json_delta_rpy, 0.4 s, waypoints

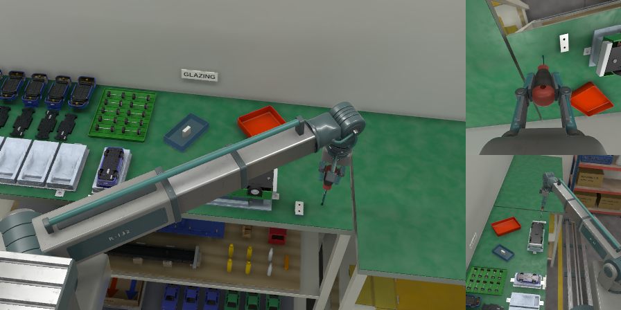R 467 -655 149, 8 -1 -100, 16 99 0, 29. Base. Camera -562 -425 1337, 67 2 -74, 9 -99 5

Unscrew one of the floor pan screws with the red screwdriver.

{"arm": {"position": {"x": 0.8, "y": -1.0, "z": 16.0}, "rotation": {"roll": 0.0, "pitch": 0.4, "yaw": -4.1}, "grip": 0.24}, "base": {"forward": -0.1, "left": -0.3, "turn_left": 0.0}}
